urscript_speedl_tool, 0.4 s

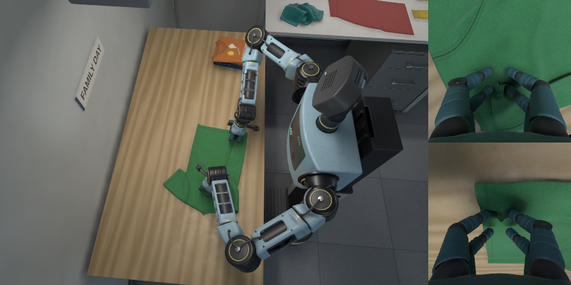R 95 1234 645, -17 98 3, -17 0 -99, 25, tips 19 -21 131, 19 20 131, -19 19 131, -19 -19 131. L -19 1230 388, -13 98 11, 66 0 75, 21, tips 19 19 131, 19 -18 131, -19 -19 131, -19 20 131. Base. Camera 2039, 0 90 44, 100 0 0

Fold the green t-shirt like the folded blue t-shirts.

speedl(in_tool([-0.007, 0.003, -0.039, 0.01, 0.09, 0.00]), a=5) # right
rq_move(169) # right
set_thumb([-0.002, 0.004, 0.000]) # right
set_index([0.000, -0.007, 0.000]) # right
set_middle([0.000, 0.000, 0.000]) # right
set_ring([0.000, 0.000, 0.000]) # right
speedl(in_tool([-0.009, -0.009, -0.052, 0.01, -0.09, -0.14]), a=5) # left
rq_move(172) # left
set_thumb([0.000, -0.003, 0.000]) # left
set_index([0.000, 0.002, 0.000]) # left
set_middle([0.000, 0.002, -0.001]) # left
set_ring([0.000, -0.003, 0.000]) # left
set_base([0.000, 0.000, 0.000])
